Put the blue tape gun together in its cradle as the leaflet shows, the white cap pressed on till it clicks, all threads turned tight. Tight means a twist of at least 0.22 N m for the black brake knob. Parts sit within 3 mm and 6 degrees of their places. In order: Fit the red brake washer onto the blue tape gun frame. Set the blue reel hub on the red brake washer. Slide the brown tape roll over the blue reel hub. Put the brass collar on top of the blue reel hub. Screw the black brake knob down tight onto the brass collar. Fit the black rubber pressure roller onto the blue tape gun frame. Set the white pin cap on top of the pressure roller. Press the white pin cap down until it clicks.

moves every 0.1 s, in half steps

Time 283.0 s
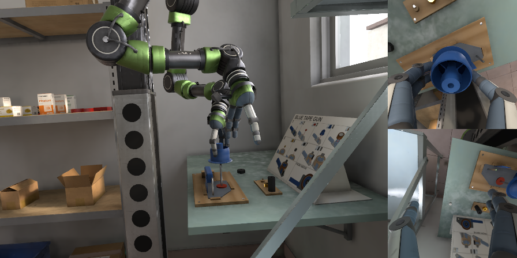C505 R534523423500600500469500595126t500425646i512574647m488574647e445455422 L522544482500600502455501411065t500540645i512458647m488459646e478469564

L500518500
L500520500
L500514500
L500508500
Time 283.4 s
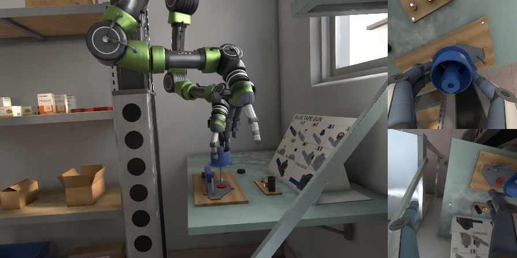C505 R533523424500600500469500595126t500425646i512574647m488574647e445455422 L522547482500600502455501411065t500540645i512458647m488459646e479470563

hold
hold
hold
L500518500
L500540500
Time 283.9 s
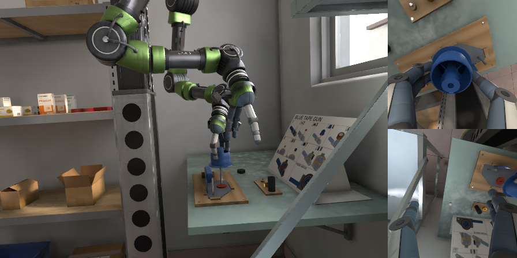C505 R533523424500600500469500595126t500425646i512574647m488574647e445455422 L522548482500600501455501411065t500540645i512458647m488459646e479470563

L500562500
L500574500
L500576502
L500570500
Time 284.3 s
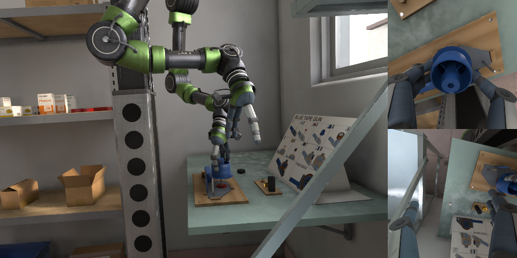C505 R534523424500600500469500595126t500425646i512574647m488574647e445455422 L522560482500600502455501411065t500540645i512458647m488459646e481471560

L500556502
L500538500
L500520500
hold
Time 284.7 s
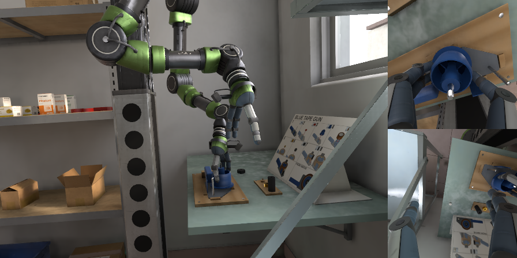C505 R534523424500600500469500595126t500425646i512574647m488574647e445455422 L522568482500600502455501411065t500540645i512458647m488459646e484471557

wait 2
Lt500480497i500518498m500517498
Lt500495500i500504500m500504500
L500498502t500501500i500499500m500499500
L500494502t500502500i500498500m500498500
L500474502t500503500i500497500m500497500
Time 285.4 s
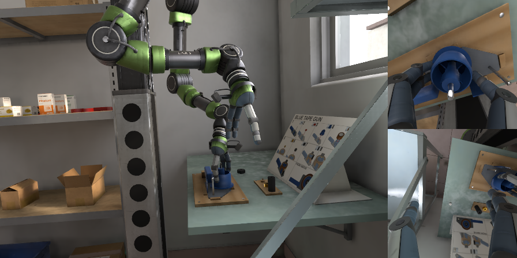C505 R534523424500600500469500595126t500425646i512574647m488574647e445455422 L522568482500600501455501411070t500543645i512456647m488456646e483471557

L500450500t500506500i500495500m500495500
L500426500t500515500i500487500m500487500
L501412504500496500500t500520500i500480500m500480500
L507410522496478499500t500524501i500475500m500475500
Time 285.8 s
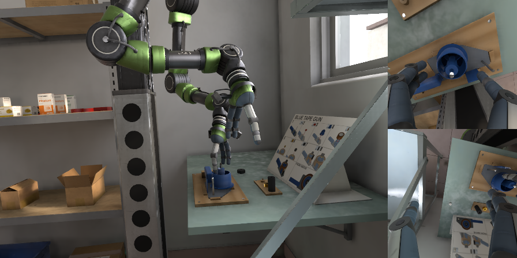C505 R534523424500600500469500595126t500425646i512574647m488574647e445455422 L522557482500600501455501411096t500557645i512444647m488444647e481470561

L517420545493458496500t500518500i500483499m500483500
L531436574489438495500i500491499m500490499
L544452596487426493500m500497500
L554464608488420491500t500501500
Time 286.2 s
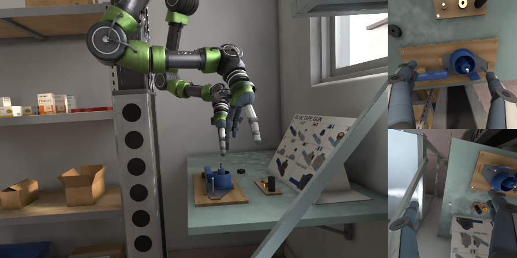C505 R534523424500600500469500595126t500425646i512574647m488574647e445455422 L527545493502600496485496401126t500575645i512426646m488426646e467466568

L559474612490418492500
L565482613490418490500
L572488610492418490500
L578494608494418490500
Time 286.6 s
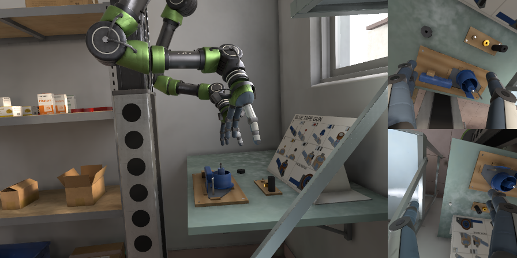C505 R533523424500600500469500595126t500425646i512574647m488574647e445455422 L538541512510599491533489406126t500575645i512426646m488426647e450460559

L583498605496418491500
L586502603495418493500
L590504600497418495500
L595506597497418497500
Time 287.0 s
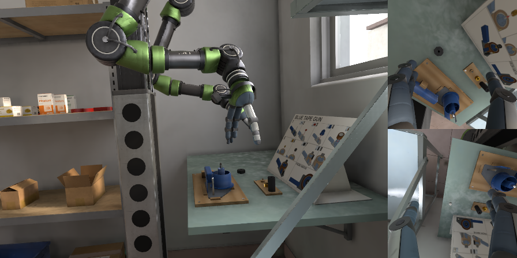C505 R533523424500600500469500595126t500425646i512574647m488574647e445455422 L555541531517598495576483437126t500575645i512426646m488426647e449461545

L598508592495418497500
L599510588494422499500
L601512582494426501500
L603514580495434503500
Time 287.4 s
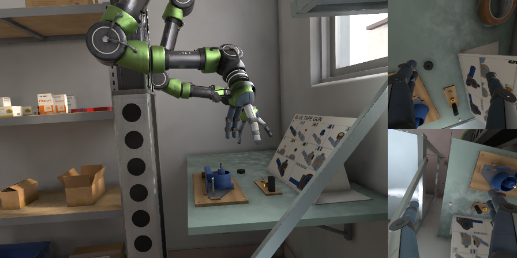C505 R533523424500600500469500595126t500425646i512574647m488574647e445455422 L572542546518598499596482479126t500575645i512426646m488426647e460467541

L605516579497442503500
L608520577499456506500
L609522573498470508500
L609526571500484510500
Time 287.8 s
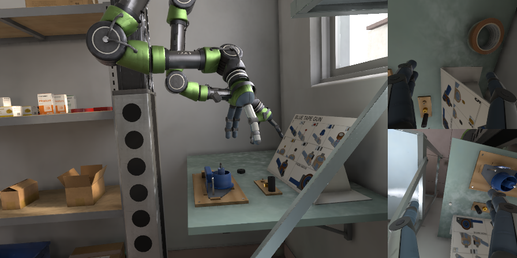C505 R534523424500600500469500595126t500425646i512574647m488574647e445455422 L590546558514599501599486504126t500575645i512426646m488426647e480472542

L609530571500492510500
L608536569499498512500
L605542564499498512500
L596554556499500512500
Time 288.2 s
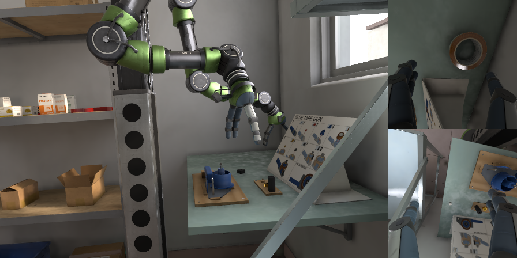C505 R534523424500600500469500595126t500425646i512574647m488574647e445455422 L609553570507600501600493506126t500575645i512426646m488426647e505472547

L583562549499500512500
L558560535497500512500
L532550522498500508500
L511532507
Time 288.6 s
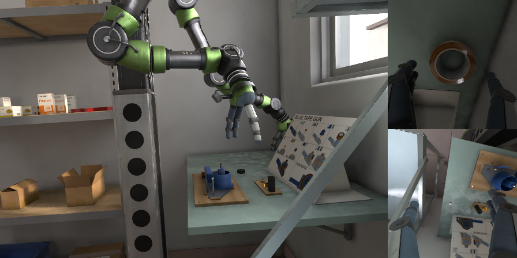C505 R534523424500600500469500595126t500425646i512574647m488574647e445455422 L619563576500600500600500506126t500575645i512426646m488426647e528466554

hold
hold
L496500499
hold
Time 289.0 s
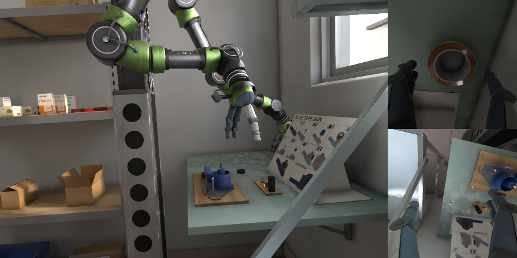C505 R534523424500600500469500595126t500425646i512574647m488574647e445454422 L619564576500600500600500506126t500575645i512426646m488426647e530465554

hold
L498516500
L498532500500500502500
L496542499
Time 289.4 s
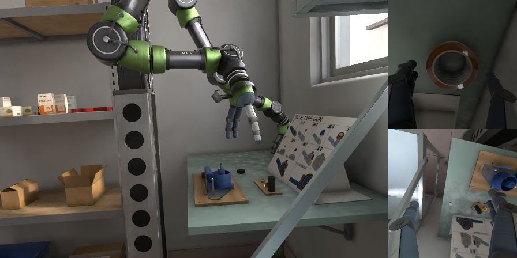C505 R534523424500600500469500595126t500425646i512574647m488574647e445455422 L619568576500600500600500506126t500575645i512426646m488426647e532464555

L498538502
L498526502
hold
L498502500
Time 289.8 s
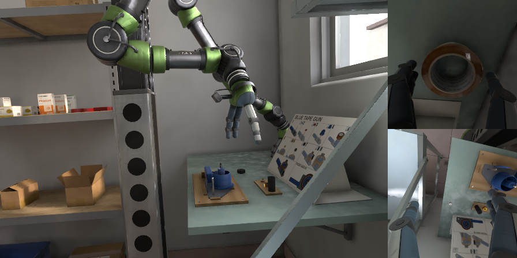C505 R534523424500600500469500595126t500425646i512574647m488574647e445455422 L619572576499600500600501506126t500575645i512426646m488426647e539460557

hold
hold
hold
Lt500495500i500505500m500505500
Li500506500
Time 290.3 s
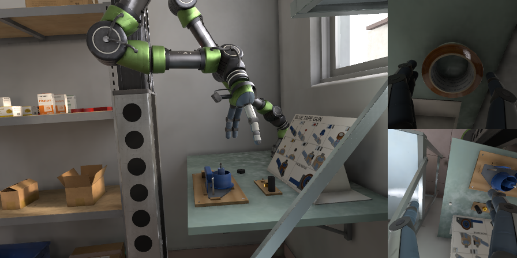C505 R534523424500600500469500595126t500425646i512574647m488574647e445455422 L619572576499600500600501506126t500574646i512427647m488427647e539460557

Lt500495500i500505500
Lt500495500i500505500m500504500
Lt500495500i500505500m500504500
Lt500495500i500505500m500504500
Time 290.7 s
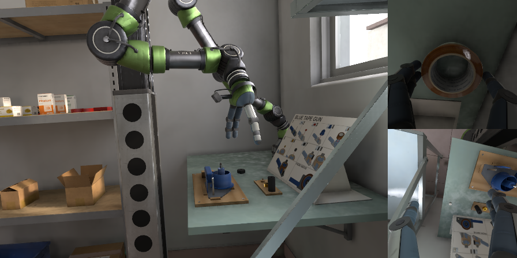C505 R534523424500600500469500595126t500425646i512574647m488574647e445455422 L619572576499600500600501506115t500566646i512435647m488434647e539460557

Lt500496500i500505500m500504500
L498498500t500496500i500505500m500504500
Lt500496500i500505500
Lt500496500i500505500m500503500
Lt500501500i500499500m500503499
Li500499500m500503499
Lt500499500i500501500m500499500
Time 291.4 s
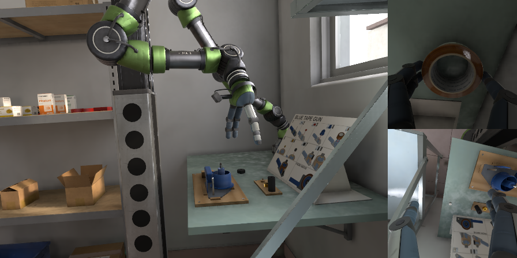C505 R534523424500600500469500595126t500425646i512574647m488574647e445455422 L619572576499600500600501506106t500563645i512440646m488440646e539460557

Lt500486501i500511501m500508501
Lt500473501i500520501m500517502
Lt500465499i500527501m500525501
L498494500t500468499i500528500m500525501
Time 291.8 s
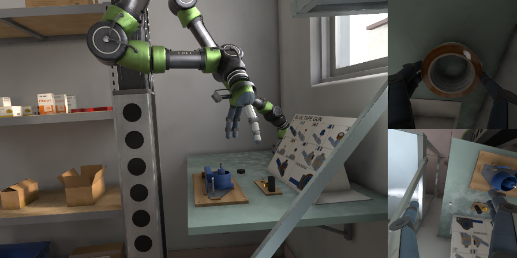C505 R534523424500600500469500595126t500425646i512574647m488574647e445455422 L619572576499600500600501506100t500558646i512441646m488441647e539460557

L497474497500506498500t500467498i500530500m500528500
L495446497500514498500
L483414492500524500500
L471388485500534500500
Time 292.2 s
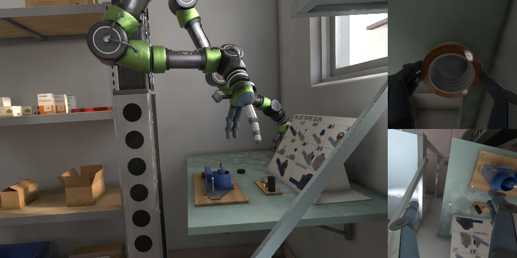C505 R534523424500600500469500595126t500425646i512574647m488574647e445454422 L618563575499600500600501496100t500558645i512441646m488441647e530465555

L454380475500540500500
L442380467500544500500
L431388458500544500500
L422396454500544500500
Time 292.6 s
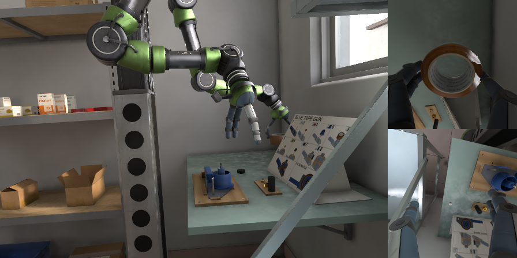C505 R534523424500600500469500595126t500425646i512574647m488574647e445455422 L608543569500600501596501471100t500558645i512441646m488441647e512471550

L415404448500544500500
L410412445500546500500
L405418440498546500500
L404424435498544500500
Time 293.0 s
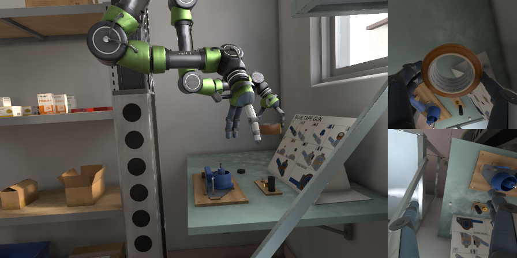C505 R534523424500600500469500595126t500425646i512574647m488574647e445455422 L592528560500600501585500447100t500558645i512441646m488441647e496473545

L401432431498544502500
L401438429500544502500
L400444426500546502500
L400448422500544500500
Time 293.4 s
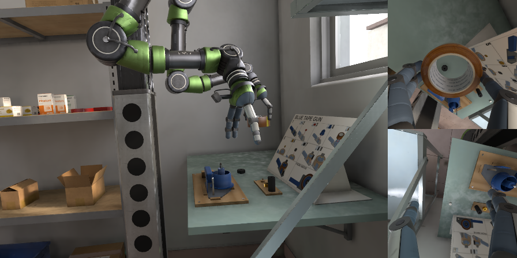C505 R534523424500600500469500595126t500425646i512574647m488574647e445455422 L574517548500600501568501426100t500558645i512441646m488441647e481472541

L399454418498544500500
L400458414498544502500
L403464413498546502500
L404468409500546502500
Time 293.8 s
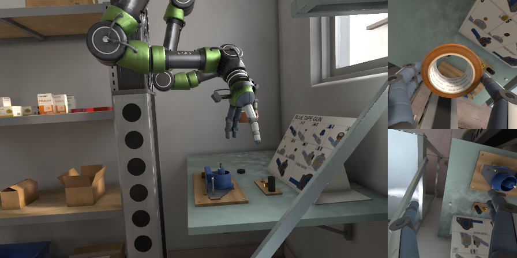C505 R533523424500600500469500595126t500425646i512574647m488574647e445455422 L557510533501600501546501411100t500558645i512441646m488441647e466468541

L407476403500544502500
L410482398498544502500
L415492395498544500500
L417502393498544500500
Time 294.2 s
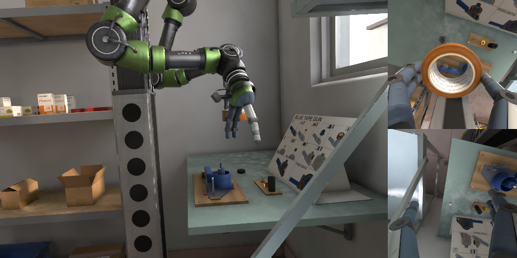C505 R533523424500600500469500595126t500425646i512574647m488574647e445455422 L541507516501600502521501402100t500558645i512441646m488441647e455464552

L424516389498544502500
L429528388498544502500
L439546388498544502500
L444564393498544502500
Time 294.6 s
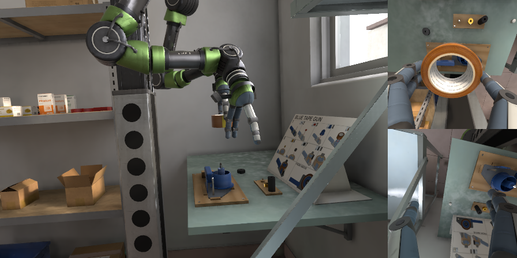C505 R533523424500600500469500595126t500425646i512574647m488574647e445455422 L529513498501600501494502400100t500558645i512441646m488441647e462464568

L456584404498544502500
L463600418498544502500
L473612437498544502500
L481614455498540502500
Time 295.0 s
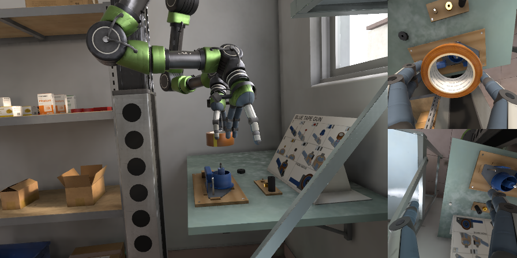C505 R534523424500600500469500595126t500425646i512574647m488574647e445455422 L523530485500600501468501405100t500558645i512441646m488441647e474467569

L490596473498532500500
L495568487498522500500
L497540495498514500500
L500520498
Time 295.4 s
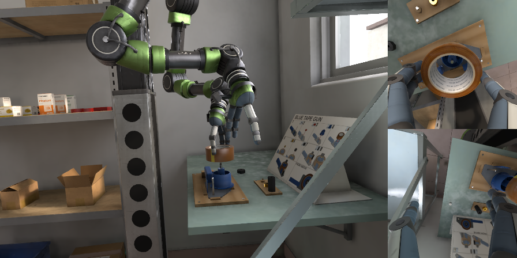C505 R534523424500600500469500595126t500425646i512574647m488574647e445455422 L522541482501600501456501410100t500558645i512441646m488441647e477469565

L500508500
L500502500
hold
hold
L500520500
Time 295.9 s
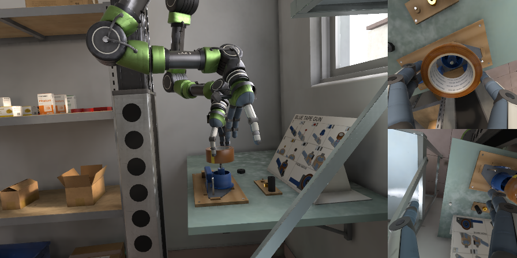C505 R533523424500600500469500595126t500425646i512574647m488574647e445455422 L522542482501600500455501410100t500558645i512441646m488441647e478469565

L502544500502500500500
L502566500
L502572498
L500564498
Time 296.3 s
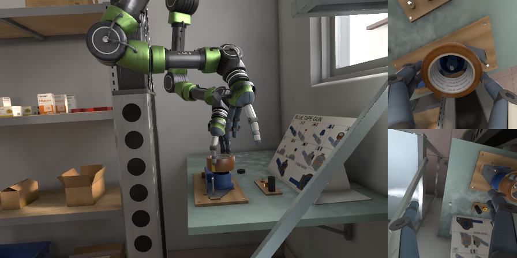C505 R533523424500600500469500595126t500425646i512574647m488574647e445455422 L522552482500600501455501410100t500558645i512441646m488441647e479470562

L500554500
L498552502
L500554502
L500548502
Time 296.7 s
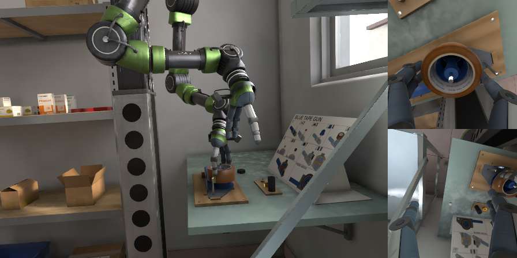C505 R534523424500600500469500595126t500425646i512574647m488574647e445455422 L522562482500600501455501410100t500558645i512441646m488441647e482471560

L500536502
L500518500
L500508500
hold
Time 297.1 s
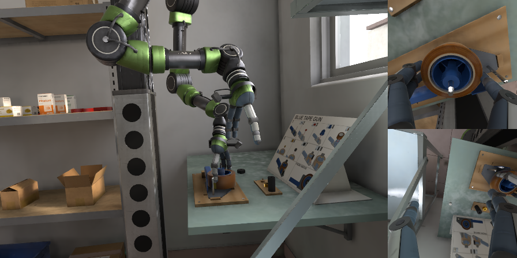C505 R533523424500600500469500595126t500425646i512574647m488574647e445455422 L522566482500600501456501410100t500558645i512441646m488441647e483471558

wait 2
Lt500483501i500515501m500514501
L500500502t500500501i500500501m500500501
Lt500501500i500498500m500499500
L500496502t500502500i500497500m500497500
L500486500t500503500i500497500m500497500
L500472500t500508500i500494500m500493500
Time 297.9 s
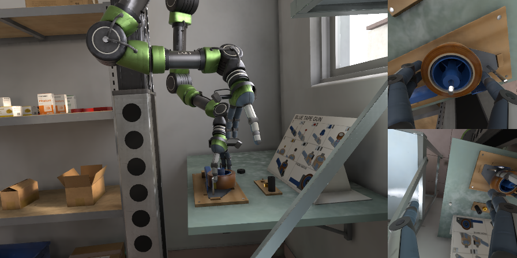C505 R534523424500600500469500595126t500425646i512574647m488574647e445455422 L522566482500600501455501410107t500561645i512437646m488437647e483471558

L498462500i500496500m500495500
L498462500t500504500m500499500
L500474500
L500486502i500501500
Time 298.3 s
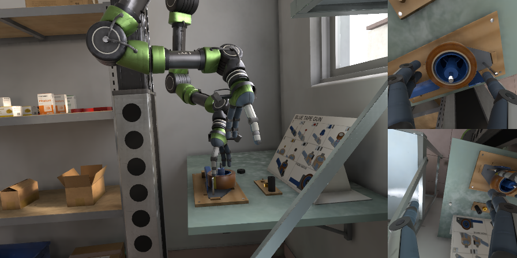C505 R533523424500600500469500595126t500425646i512574647m488574647e445455422 L522560482501600501455501410117t500568645i512433646m488434647e481470560

hold
hold
hold
L500488500t500495500i500505500m500504500
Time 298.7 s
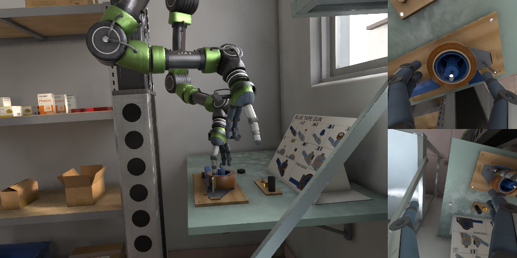C505 R534523424500600500469500595126t500425646i512574647m488574647e445455422 L522559482500600501455501410116t500568645i512434646m488434647e481470560

L500474500t500487500i500513500m500512500
L502462500500502500500t500487500i500513500m500512500
L504460501500504500500t500487500i500512500m500512500
L516466500500508500500t500487500i500513500m500512500
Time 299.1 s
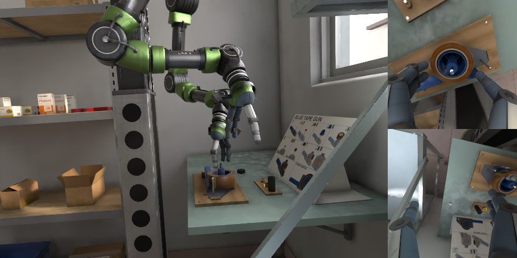C505 R533523424500600500469500595126t500425646i512574647m488574647e445455422 L522554482501600501455501411090t500554645i512448646m488447647e480470562

L529476500500510502500t500487500i500513500m500512500
L547490500500514502500t500487500i500512500m500512500
L560502499500518500500t500488500i500512500m500512500
L570512499500522500500t500488500i500512500m500512500
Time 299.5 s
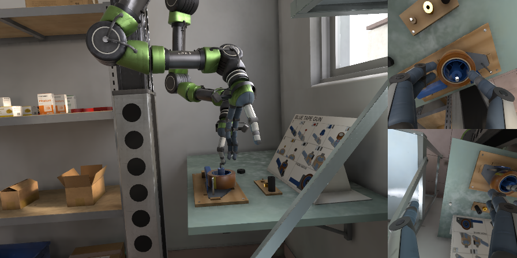C505 R533523424500600500469500595126t500425646i512574647m488574647e445455422 L530552482500600501446501416056t500537645i512464646m488463647e482471557

L578518499500524500500t500498500i500506500m500507500
L580524499500524500500t500492499i500506499m500506499
L580528499500526500500t500497500i500503500m500503500
L578532501500526500500t500494499i500504499m500505499
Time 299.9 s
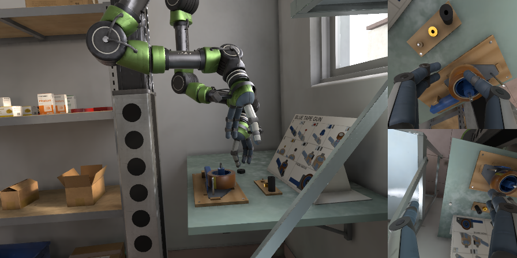C505 R534523424500600500469500595126t500425646i512574647m488574647e445455422 L543555482500600500436500423043t500530645i512470646m488469646e490473547

L578534501500526500500t500486496i500512498m500512498
L576538501500524500500t500498500i500502500m500502500
L572540500500524500500t500503501i500498501
L567544501500524500500
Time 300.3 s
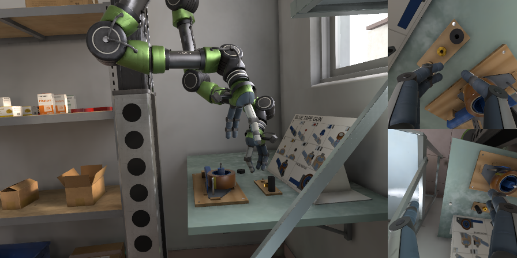C505 R534523424500600500469500595126t500425646i512574647m488574647e445455422 L557563481499600500424500435036t500527645i512474646m488473646e504472537

L559544501500524500500t500504501m500498501
L545544500500520500500
L531544501500516498500
L516542502
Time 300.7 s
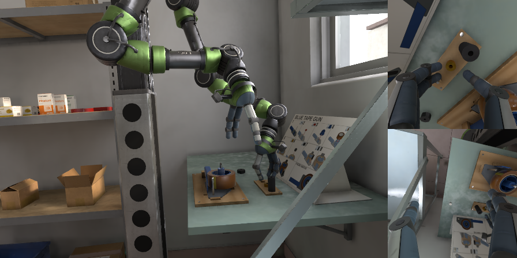C505 R534523423500600500469500595126t500425646i512574647m488574647e445455422 L565570481499600500417500444039t500529645i512472646m488472647e518468529

L506540501
L500534502
L498526502
L498516500
